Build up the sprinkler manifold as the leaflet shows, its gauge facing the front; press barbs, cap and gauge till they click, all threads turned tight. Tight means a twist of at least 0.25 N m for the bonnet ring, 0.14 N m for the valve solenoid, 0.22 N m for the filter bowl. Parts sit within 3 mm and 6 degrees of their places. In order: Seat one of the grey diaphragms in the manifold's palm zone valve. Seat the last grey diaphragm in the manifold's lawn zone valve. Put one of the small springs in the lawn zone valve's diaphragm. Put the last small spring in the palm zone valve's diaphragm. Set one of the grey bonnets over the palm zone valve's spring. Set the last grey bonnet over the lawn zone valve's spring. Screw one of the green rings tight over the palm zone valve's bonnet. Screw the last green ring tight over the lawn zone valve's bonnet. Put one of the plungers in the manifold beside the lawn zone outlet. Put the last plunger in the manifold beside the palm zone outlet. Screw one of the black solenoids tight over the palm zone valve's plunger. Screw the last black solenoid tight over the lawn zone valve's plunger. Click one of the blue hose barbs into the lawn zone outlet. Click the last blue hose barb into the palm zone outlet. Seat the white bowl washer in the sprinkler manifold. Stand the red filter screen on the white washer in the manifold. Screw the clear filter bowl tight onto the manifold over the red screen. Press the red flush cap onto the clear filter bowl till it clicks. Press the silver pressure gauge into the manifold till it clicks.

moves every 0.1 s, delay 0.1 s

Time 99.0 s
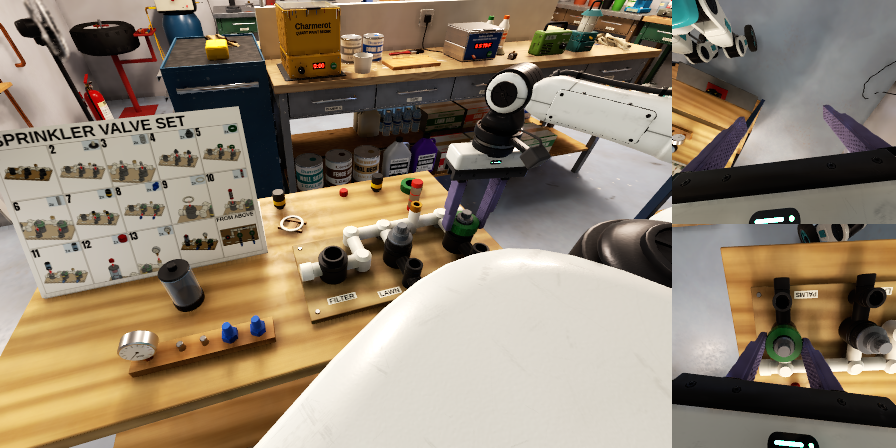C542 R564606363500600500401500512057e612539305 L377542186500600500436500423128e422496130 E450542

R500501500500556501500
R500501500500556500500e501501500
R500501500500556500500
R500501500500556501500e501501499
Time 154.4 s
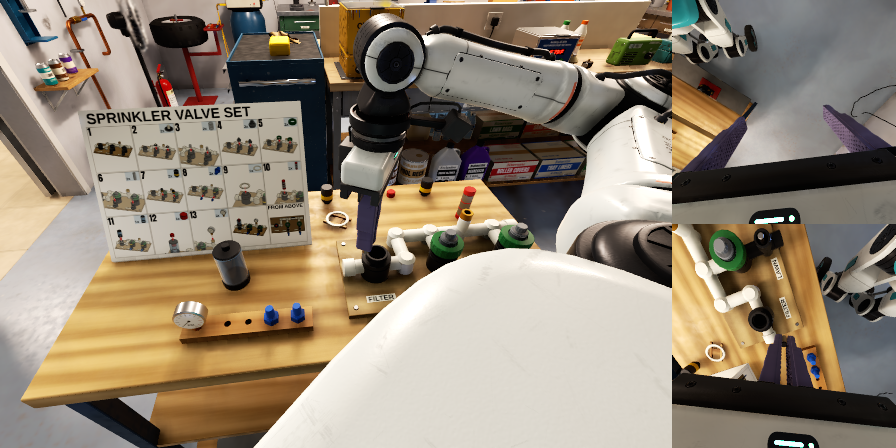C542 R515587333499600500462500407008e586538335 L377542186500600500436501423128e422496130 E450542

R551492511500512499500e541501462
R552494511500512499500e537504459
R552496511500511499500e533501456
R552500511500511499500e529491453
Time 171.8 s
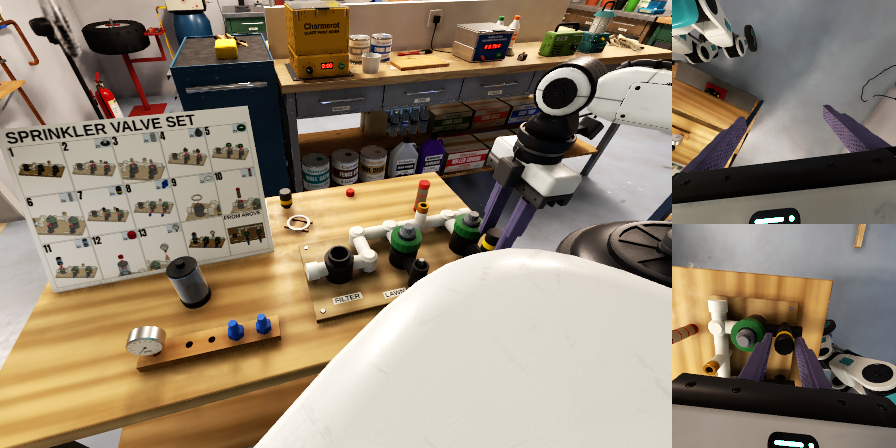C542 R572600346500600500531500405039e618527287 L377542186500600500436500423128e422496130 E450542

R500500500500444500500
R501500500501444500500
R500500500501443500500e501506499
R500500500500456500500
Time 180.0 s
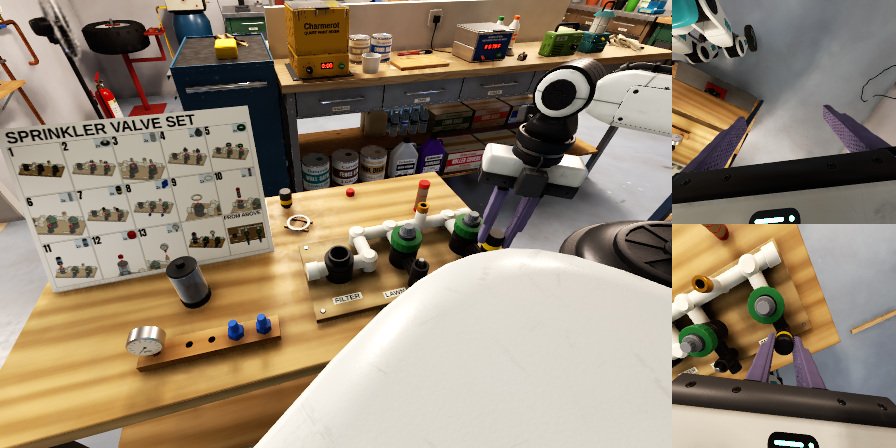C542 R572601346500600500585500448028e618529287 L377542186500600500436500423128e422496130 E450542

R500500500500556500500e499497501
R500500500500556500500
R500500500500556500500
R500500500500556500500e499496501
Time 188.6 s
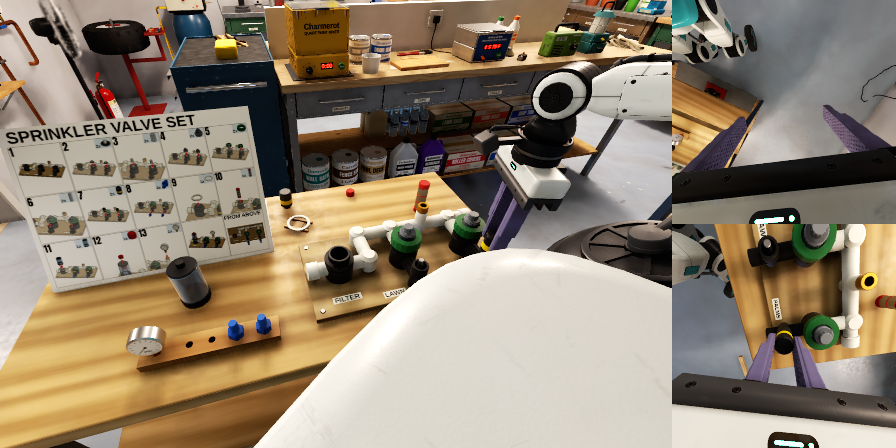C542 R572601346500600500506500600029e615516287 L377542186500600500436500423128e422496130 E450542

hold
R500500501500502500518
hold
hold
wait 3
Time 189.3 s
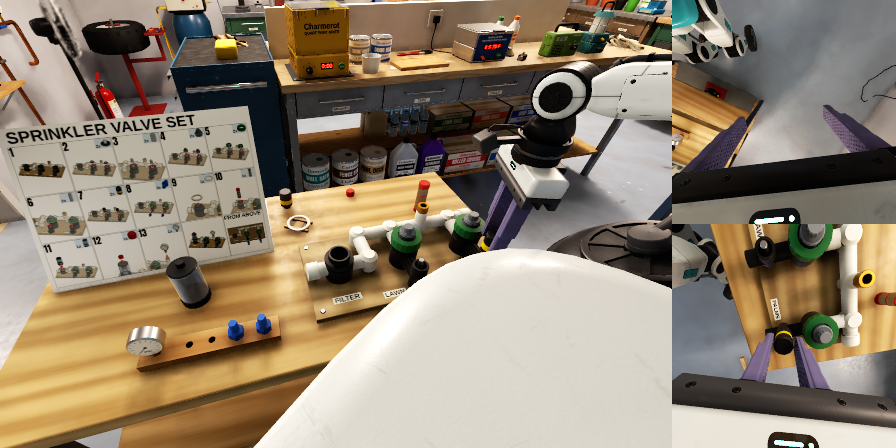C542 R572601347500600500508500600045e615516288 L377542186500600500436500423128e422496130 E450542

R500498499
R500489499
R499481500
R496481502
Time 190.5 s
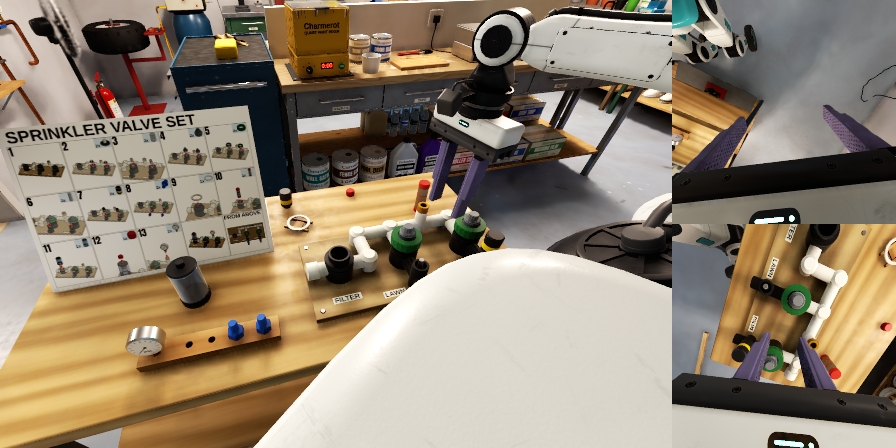C542 R548589359496600499443499582046e607523310 L377542186500600500436500423128e422496130 E450542

R454502525502454504500
R454503525503454504500
R455504524504454504500
R455505524505453504500
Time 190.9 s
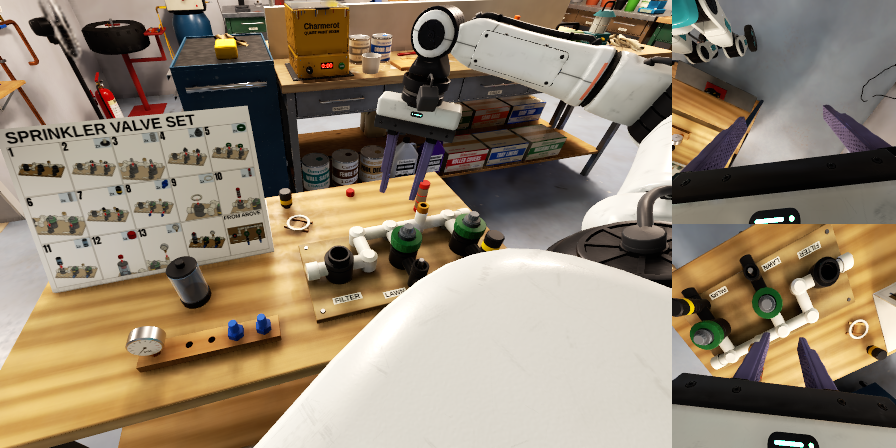C542 R525590371491600496402492516046e589538333 L377542186500600500436500423128e422496130 E450542

R455507525505453504500
R455508525506454504500
R455509525506454505500
R455509525507454505500
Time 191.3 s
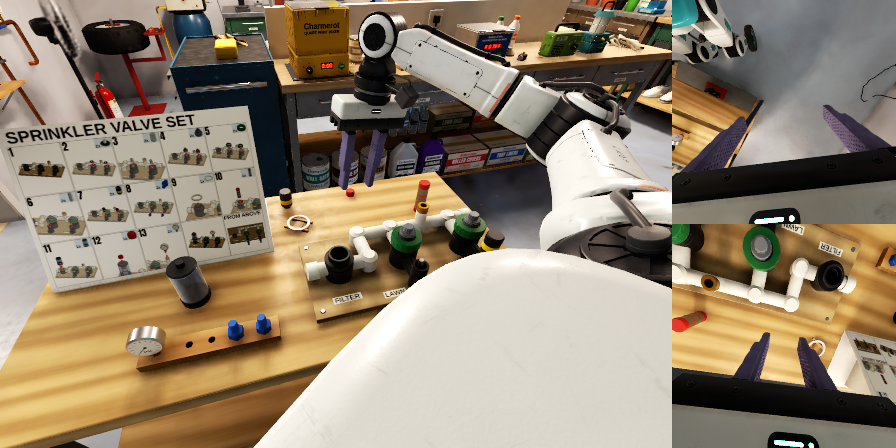C542 R507593380488599495412487455046e574546341 L377542186500600500436500423128e422496130 E450542

R456511525507455505500e454506512
R456512525508455505500
R457513525509455505500
R460515524509457505500
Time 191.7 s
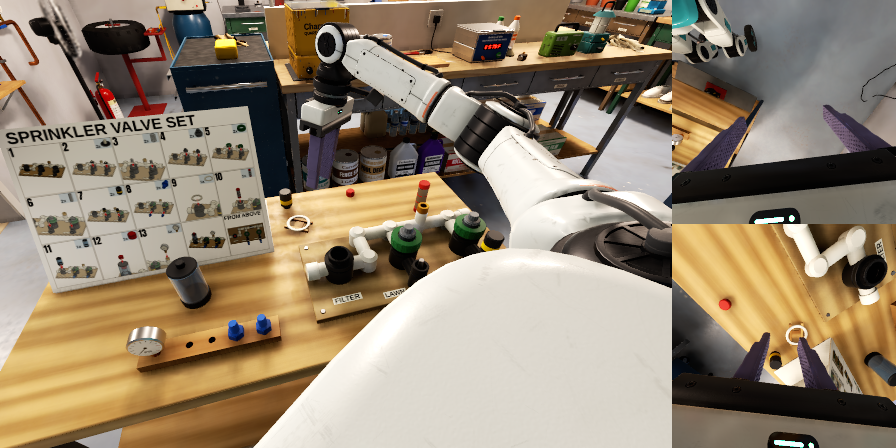C542 R487598391484598493463488408046e552550347 L377542186500600500436500423128e422496130 E450542

R464515521508461505500
R473514516507470504500
R483512512506479503500
R492506507504489502500
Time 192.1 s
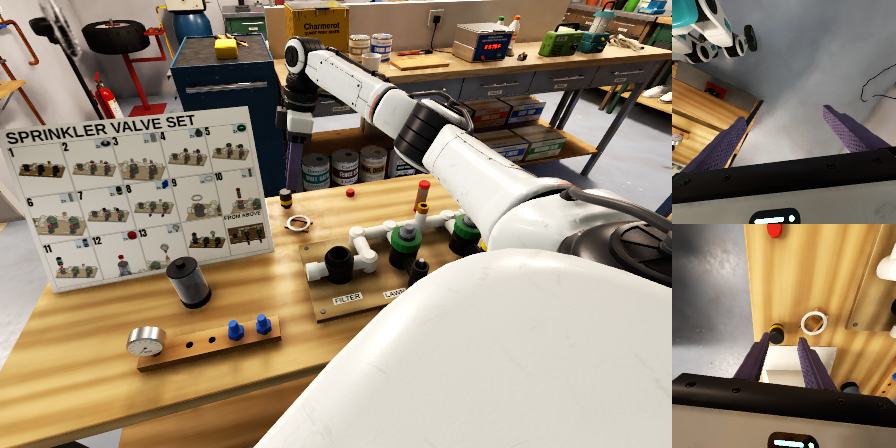C542 R471605399481598492525497403046e530549346 L377542186500600500436500423128e422496130 E450542

hold
R500500502
hold
hold
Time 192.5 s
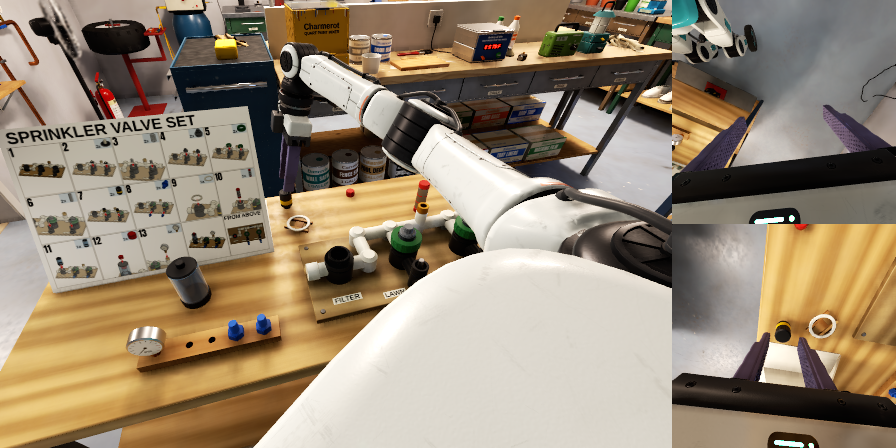C542 R469606400480598494531500405046e529549346 L377542186500600500436500423128e422496130 E450542

R500506501500501500500
R499513501
R497517500
R497518500
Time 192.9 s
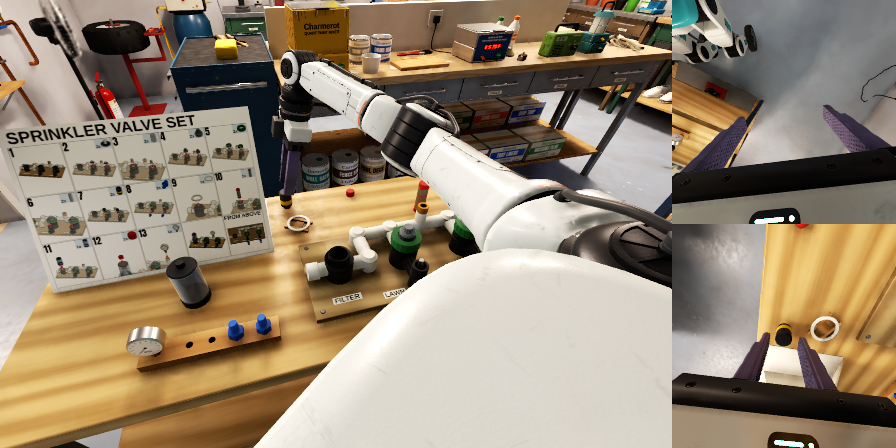C542 R469611401480598494530500405046e528551346 L377542186500600500436500423128e422496130 E450542

R497517500
R497514499
R497508499
hold
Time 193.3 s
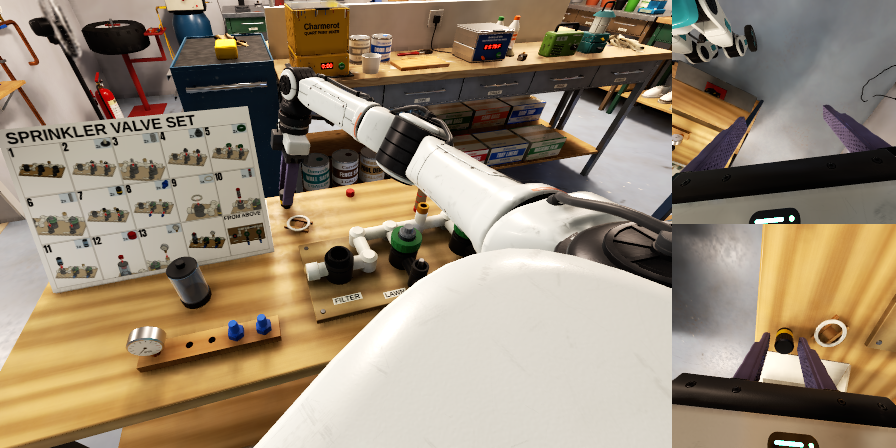C542 R467617400480598494530500405046e527554345 L377542186500600500436500423128e422496130 E450542

hold
hold
R501500500500500500460
R501500500500500500460
R500500500500500500460
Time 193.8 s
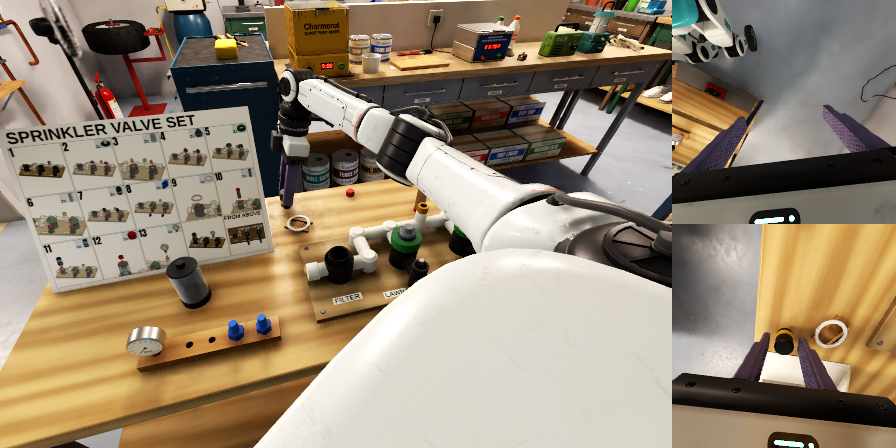C542 R468617400480598494530500405046e527554345 L377542186500600500436500423128e422496130 E450542

hold
hold
R500500500500500500470
hold
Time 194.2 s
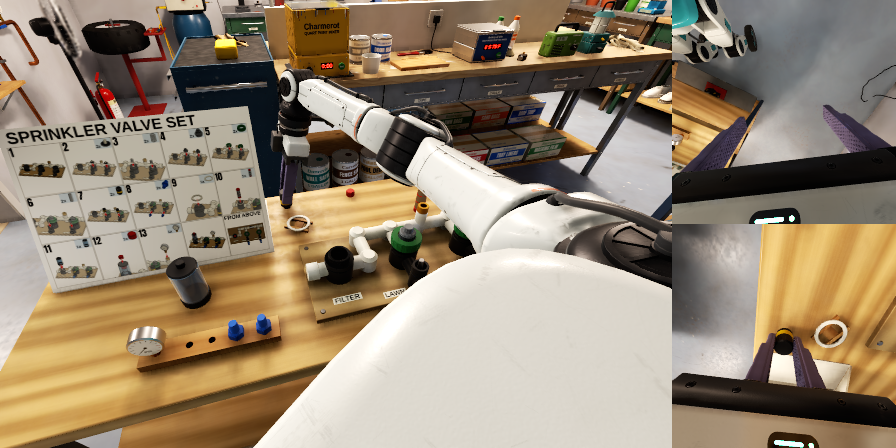C542 R468617400480598494530500405028e527554345 L377542186500600500436500423128e422496130 E450542

hold
R502496500
R505489501500499500500
R510484496501494500500
R516482487502487499500
R524481478503480497500e538497504
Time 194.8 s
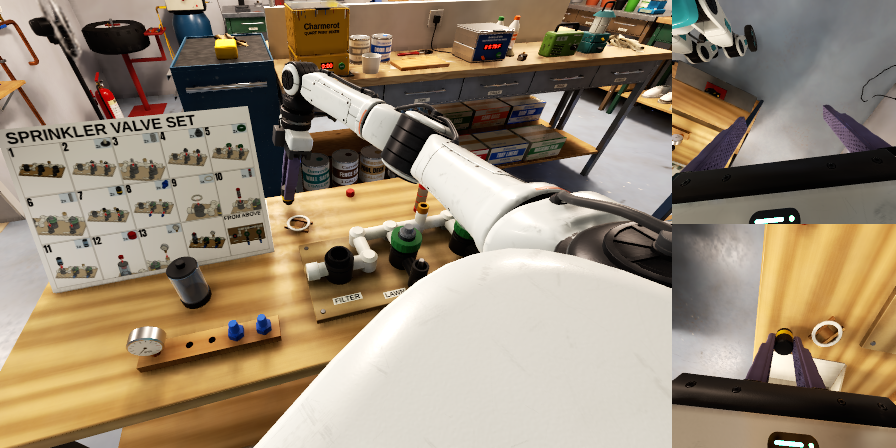C542 R470613400480598494533501406028e531553346 L377542186500600500436500423128e422496130 E450542

R530478471502474497500
R534477466502470497500
R535477465501469497500
R535478465501469497500
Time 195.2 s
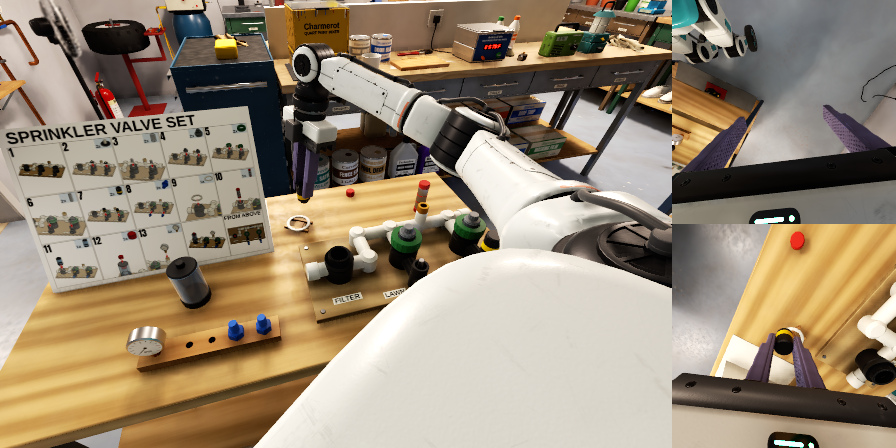C542 R482603388487599494565504425028e549552347 L377542186500600500436501423128e422496130 E450542

R536479464500469497500
R536480464499469497500
R536480465499469498500
R537482465498469498500
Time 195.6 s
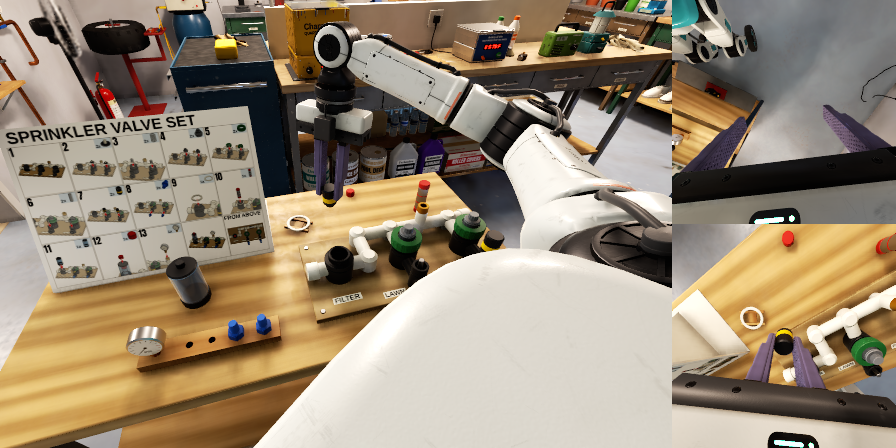C542 R500593371496600491595501468028e569547343 L377542186500600500436500423128e422496130 E450542

R538483464498469497500
R538484464497470498500
R539486464497470498500
R539490464496469498500
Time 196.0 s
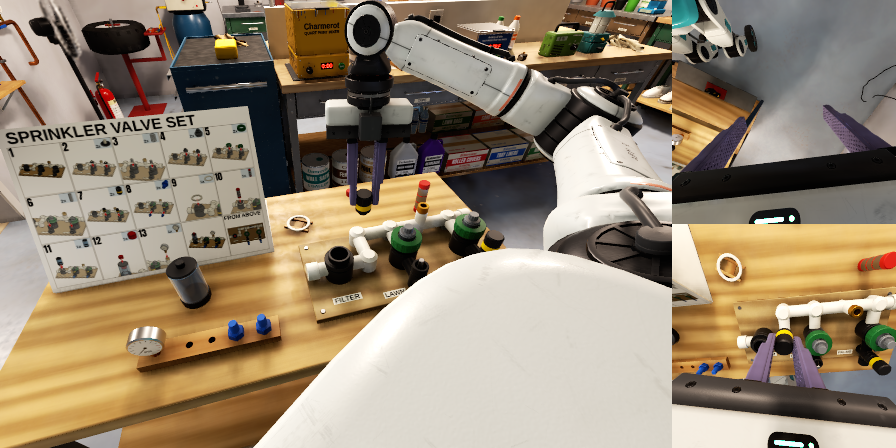C542 R515587357502599490600498508028e580542338 L377542186500600500436500423128e422496130 E450542

R540495464495469498500
R537502468495472499500e532485474
R531510473495475499500
R522517481496478499500
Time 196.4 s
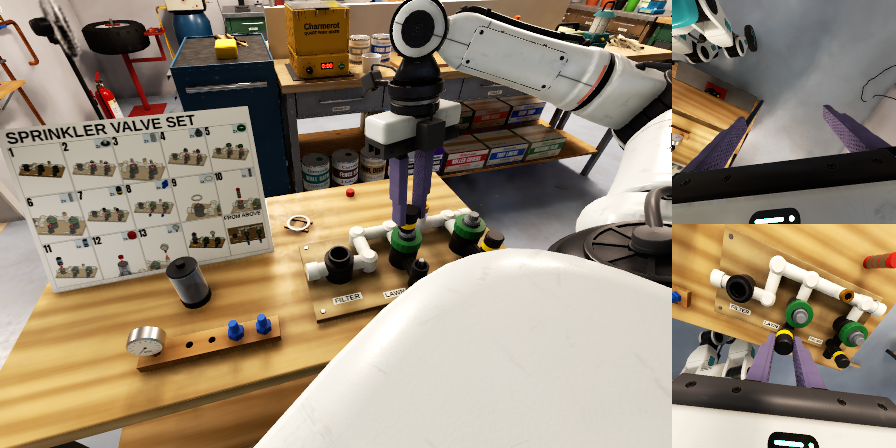C542 R534585341511599487583498556028e597533325 L377542186500600500436500423128e422496130 E450542

R512522489496482499500
R505518495497488500500
R502508499
hold
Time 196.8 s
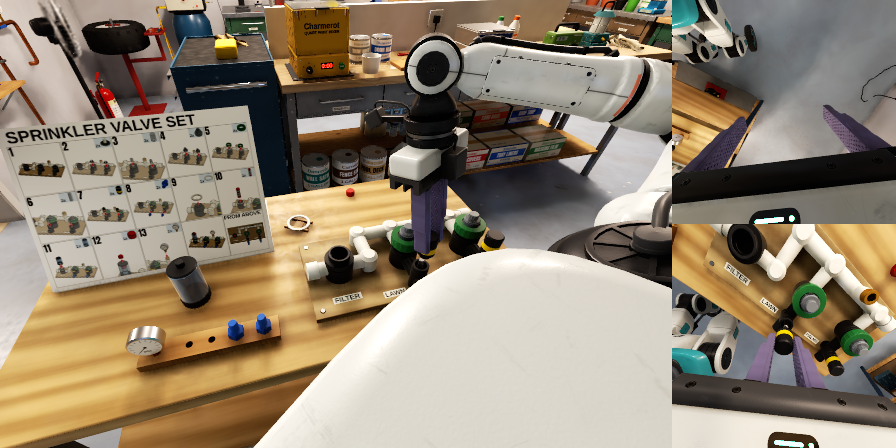C542 R539593336515598486568500573028e600532322 L377542186500600500436500423128e422496130 E450542

hold
hold
hold
R500505501
R499512502500500499500
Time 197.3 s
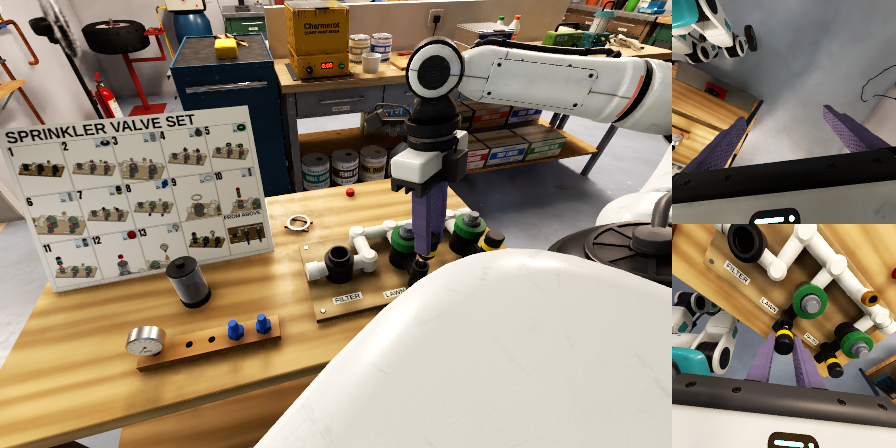C542 R539593336515598486568500573028e600532322 L377542186500600500436500423128e422496130 E450542

R499515502
R500514501
R500508500
hold
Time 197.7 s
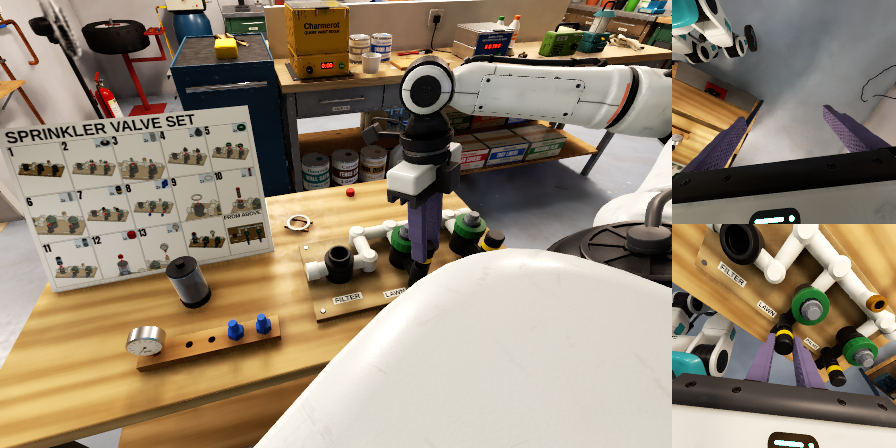C542 R538599337516598486568500573028e599532323 L377542186500600500436500423128e422496130 E450542

hold
hold
R500501500500516500500
R500501500500531500500
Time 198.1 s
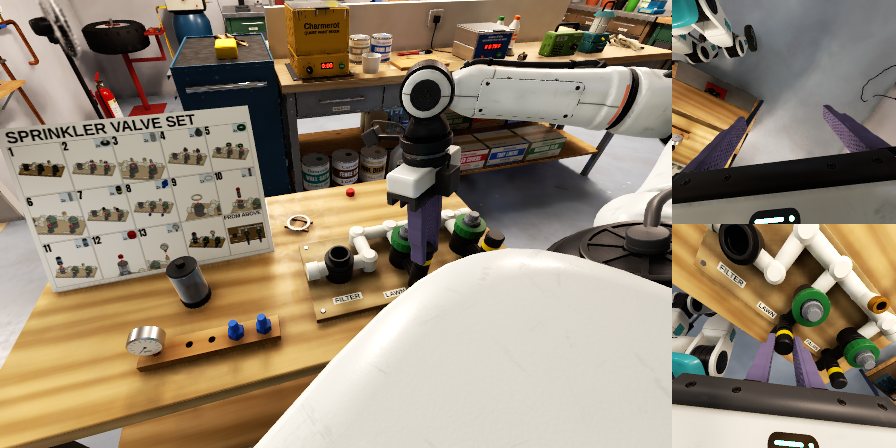C542 R538599337515598485570500571028e599532323 L377542186500600500436500423128e422496130 E450542

R500501500501536500500
R500501500501537500500
R500501500501537500500
R499501500501537500500e509495487
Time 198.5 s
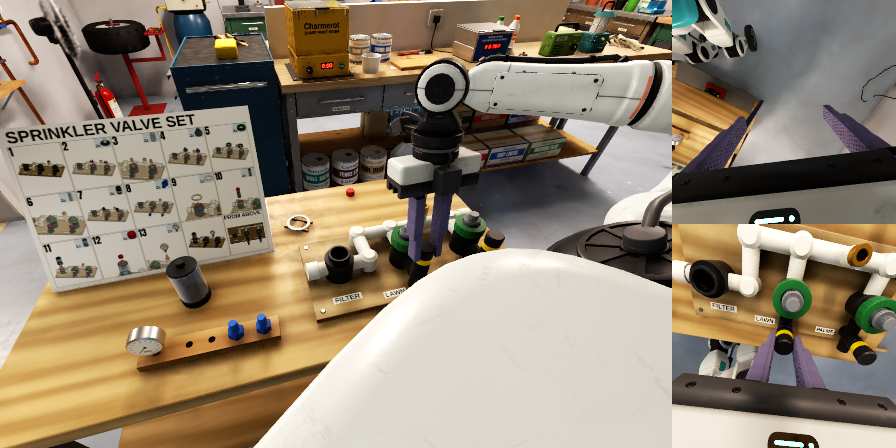C542 R538599337503598479599500516028e603528318 L377542186500600500436500423128e422496130 E450542

R499501500501537500500
R499501500501537500500
R499501500501537500500
R499501500501536500500
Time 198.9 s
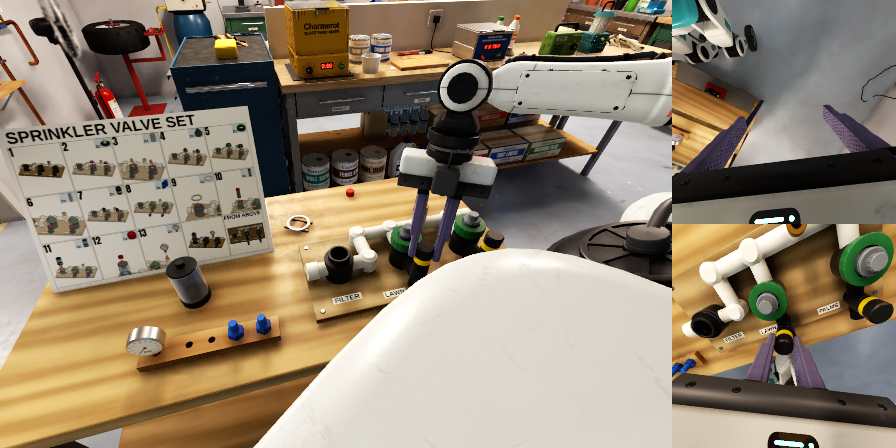C542 R538600337493598480594500467028e606526313 L377542186500600500436500423128e422496130 E450542

R499501500500536500500
R499501500500537500500
R499501501501537499500e507493483
R499501501500536499500
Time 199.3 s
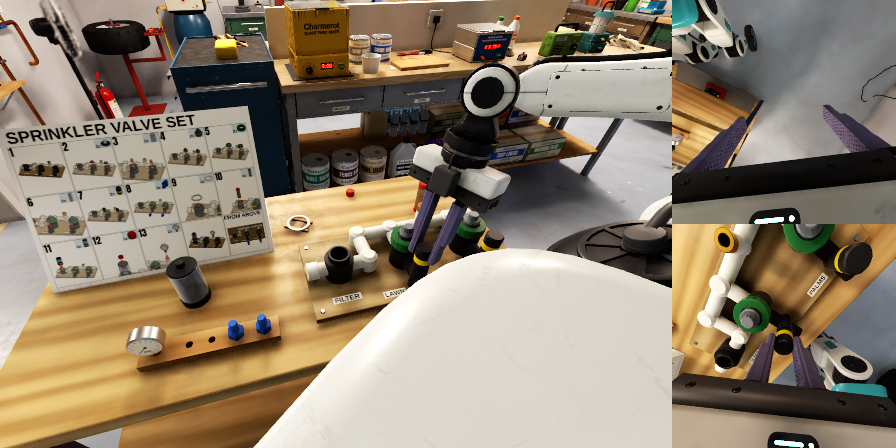C542 R538600337483598487561500421028e610521305 L377542186500600500436500423128e422496130 E450542

R499501501500536500500
R499501501500534500500
R499501501500521500500
hold
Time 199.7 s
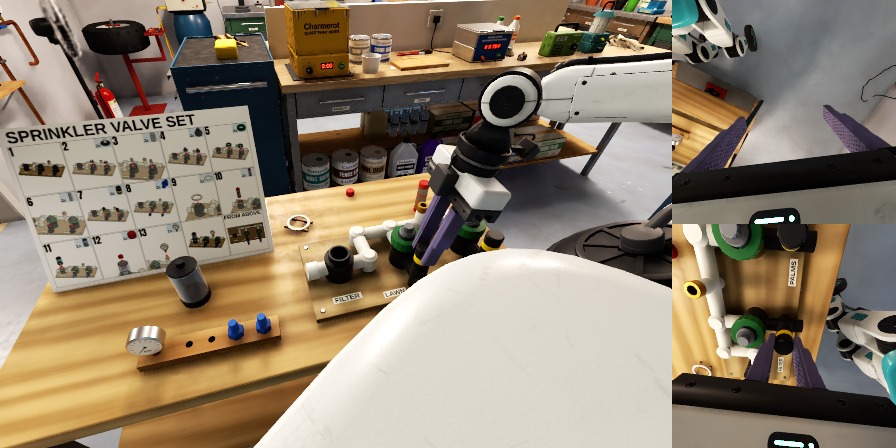C542 R538599337479598497513500401028e612517298 L377542186500600500436500423128e422496130 E450542

hold
hold
R499501500500500500511
hold
hold
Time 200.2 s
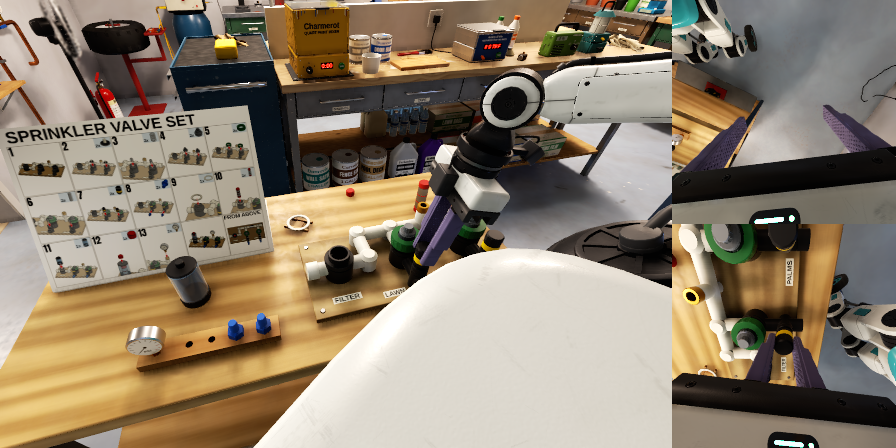C542 R538599337479598497512500401039e612517297 L377542186500600500436500423128e422496130 E450542

hold
R500500500501487499500
R501500500501466497500
R501500500502452496500
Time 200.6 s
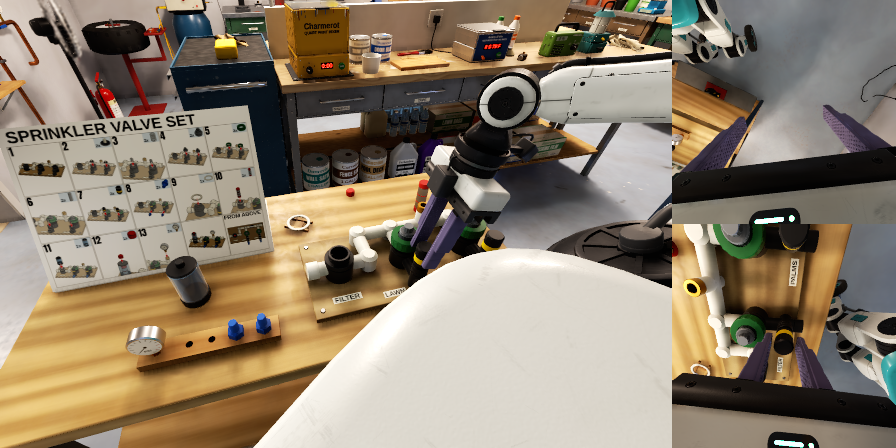C542 R538600337481598495527500404039e612517298 L377542186500600500436500423128e422496130 E450542

R501500500502448496500
R501500500503447496500
R501500500504447497500e492512519
R500500500505448498500
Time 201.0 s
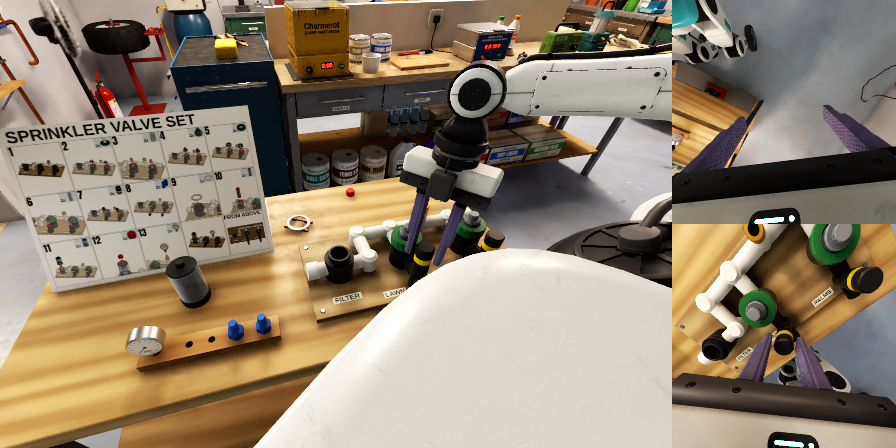C542 R538600337494599489588500452039e608522308 L377542186500600500436500423128e422496130 E450542

R500500500505448499500
R501500500504448500500
R501500501504447501500
R500500501504447502500e503504497
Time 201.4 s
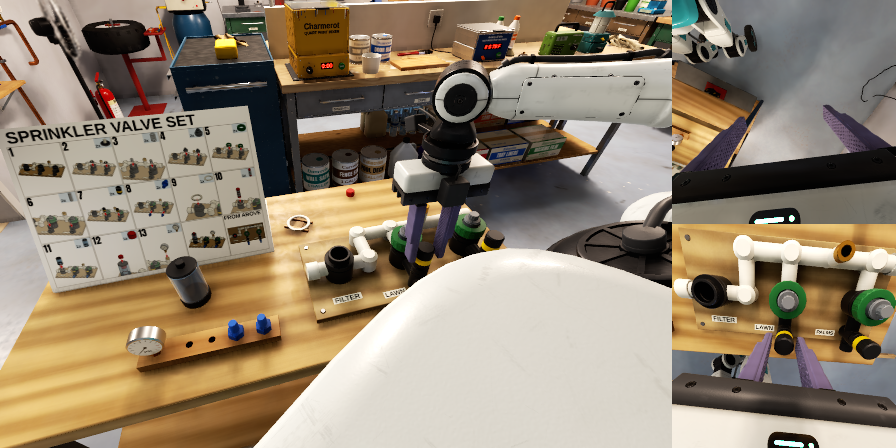C542 R538600337502600495595500530039e606525313 L377542186500600500436500423128e422496130 E450542

R500500500503448503500
R500500500502460502500
R500500500501481501500
hold
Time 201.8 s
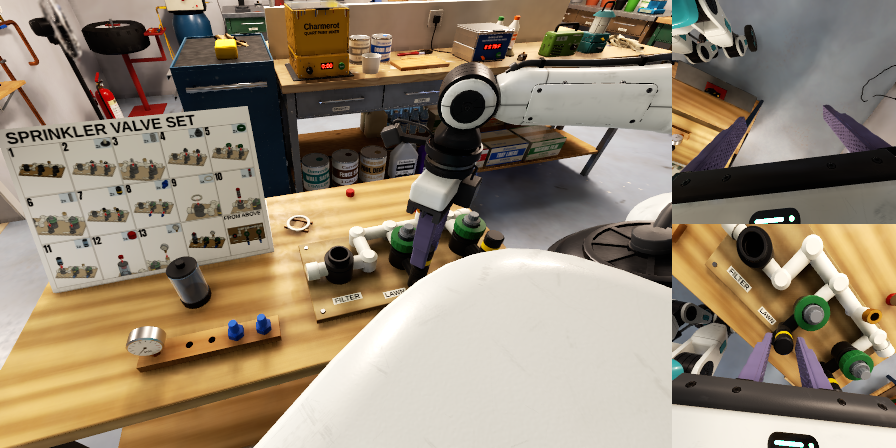C542 R538600337501600500556500583039e608526311 L377542186500600500436500423128e422496130 E450542

hold
R500500500500500500461
hold
hold
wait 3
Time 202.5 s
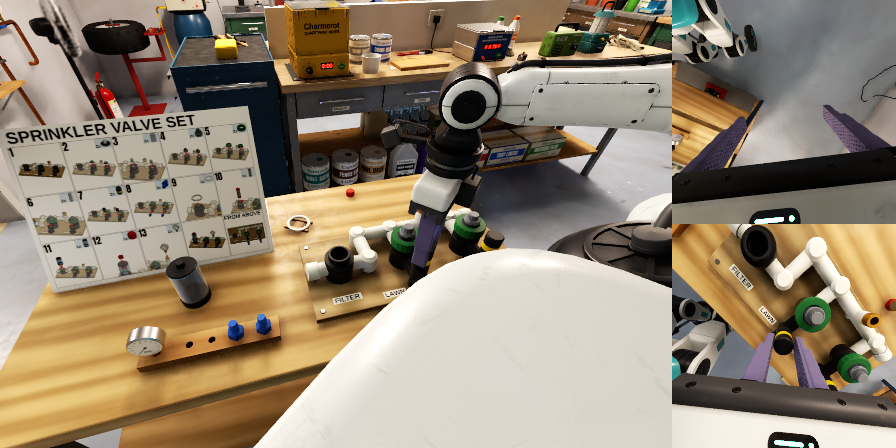C542 R538600337500600500555500583028e608526311 L377542186500600500436500423128e422496130 E450542

R500500500500504500500
R500500500500525500500
R500500500500547500500
R500500500500556500500e501499499
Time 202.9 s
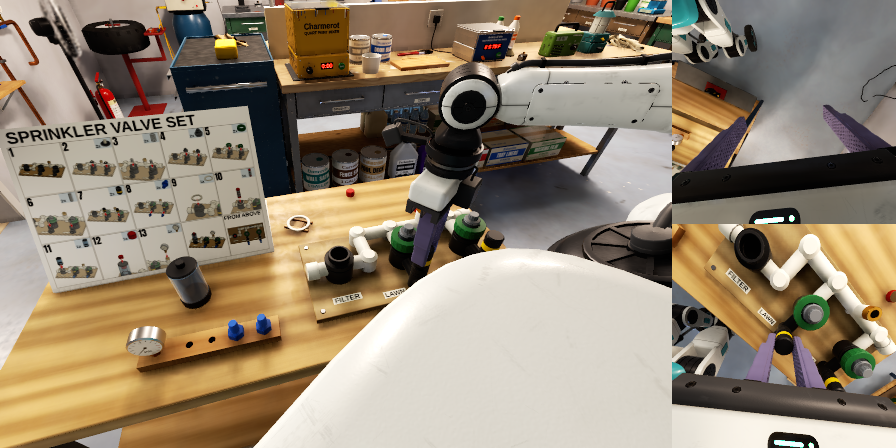C542 R538600337500600500575500566028e608525310 L377542186500600500436500423128e422496130 E450542

R500500500500557500500
R500500500501558500500
R500500500501558500500
R500500500500558500500e500500500
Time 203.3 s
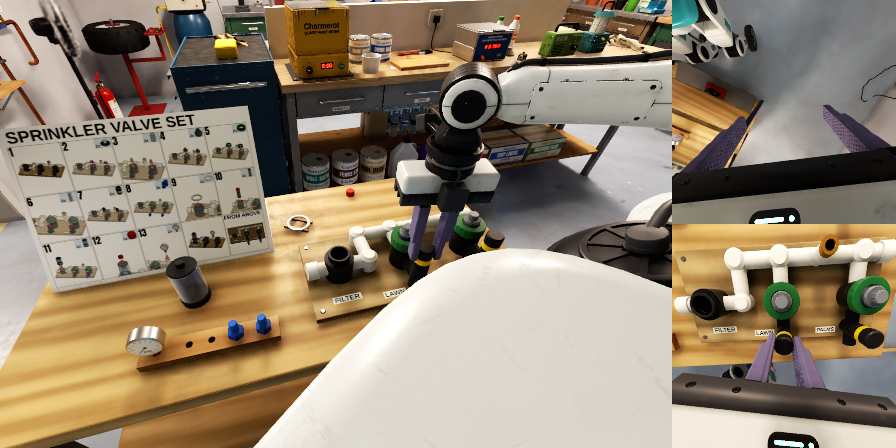C542 R538600337500600500599500484028e608523310 L377542186500600500436500423128e422496130 E450542

R500500500500558500500
R500500500501557500500
R500500500501557500500
R500500500500558500500
